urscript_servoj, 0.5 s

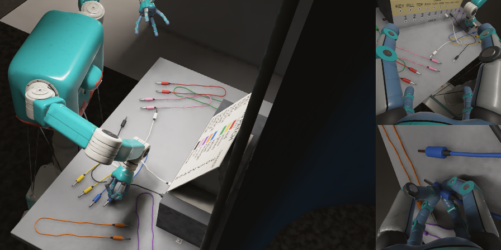R joints 94 52 -122 112 92 -88 53, 329 -379 35, -29 -64 -71, 86 16 -49, 9, tips 0 -6 119, 16 0 123, 0 16 123, -5 0 118. L joints 80 136 -92 133 -4 50 -118, 293 349 298, 42 -82 -39, -23 -51 83, 126, tips 0 73 123, 73 0 123, 0 -73 123, -73 0 123. Torso joints 465. Base. Camera 590 -1265 1513, -2 67 -74, 98 18 13
servoj([1.6367, 0.9143, -2.1341, 1.9561, 1.6035, -1.5345, 0.9248]) # right
rq_move(237) # right
set_thumb([0.000, -0.006, 0.119]) # right
set_index([0.016, 0.000, 0.123]) # right
set_middle([0.000, 0.016, 0.123]) # right
set_ring([-0.005, 0.000, 0.118]) # right
servoj([1.3919, 2.3736, -1.6092, 2.3162, -0.0613, 0.8688, -2.0677]) # left
rq_move(0) # left
set_thumb([0.000, 0.073, 0.123]) # left
set_index([0.073, 0.000, 0.123]) # left
set_middle([0.000, -0.073, 0.123]) # left
set_ring([-0.073, 0.000, 0.123]) # left
set_torso([0.465])
set_base([0.000, 0.000, 0.0000])

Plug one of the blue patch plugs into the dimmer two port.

servoj([1.8483, 0.9347, -2.0266, 2.0593, 1.7476, -1.6995, 0.8504]) # right
rq_move(255) # right
set_thumb([0.000, 0.003, 0.113]) # right
set_index([-0.010, 0.000, 0.107]) # right
set_middle([0.000, -0.008, 0.108]) # right
set_ring([0.008, 0.000, 0.109]) # right
servoj([1.3924, 2.3746, -1.6079, 2.3162, -0.0614, 0.8692, -2.0668]) # left
set_base([0.000, 0.000, 0.0006])
